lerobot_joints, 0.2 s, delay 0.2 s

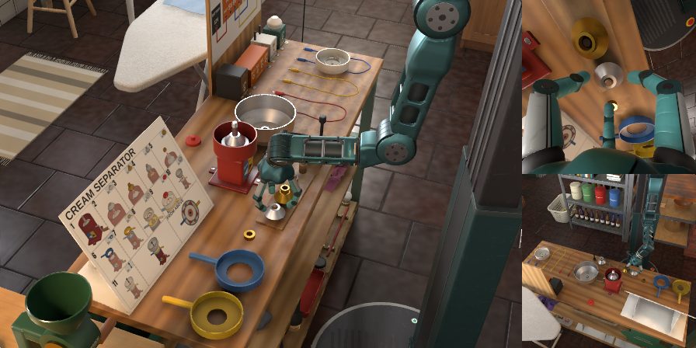R joints 2 0 85 -39 -74 -102, 395 -80 71, -1 -1 -100, -30 96 0, 65, tips 0 -41 153, 35 20 153, -35 20 152. Torso joints 844. Base. Camera 309 1237 1290, 7 -76 -65, -99 -11 1
{"j1.pos": 2.2, "j2.pos": 0.5, "j3.pos": 85.0, "j4.pos": -39.3, "j5.pos": -74.4, "j6.pos": -102.5, "grip.pos": 44, "thumb_x.pos": 0.0, "thumb_y.pos": -40.8, "thumb_z.pos": 152.8, "index_x.pos": 34.9, "index_y.pos": 20.2, "index_z.pos": 152.8, "middle_x.pos": -35.3, "middle_y.pos": 20.4, "middle_z.pos": 152.4, "t1.pos": 844.2, "forward.pos": 0.0, "left.pos": 0.0, "turn_left.pos": 0.0}

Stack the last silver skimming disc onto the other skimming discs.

{"j1.pos": 2.3, "j2.pos": 0.4, "j3.pos": 83.6, "j4.pos": -39.6, "j5.pos": -72.5, "j6.pos": -101.6, "grip.pos": 44, "thumb_x.pos": 0.0, "thumb_y.pos": -40.5, "thumb_z.pos": 152.8, "index_x.pos": 35.3, "index_y.pos": 20.3, "index_z.pos": 152.7, "middle_x.pos": -34.9, "middle_y.pos": 20.7, "middle_z.pos": 152.4, "t1.pos": 844.2, "forward.pos": 0.0, "left.pos": 0.0, "turn_left.pos": 0.0}
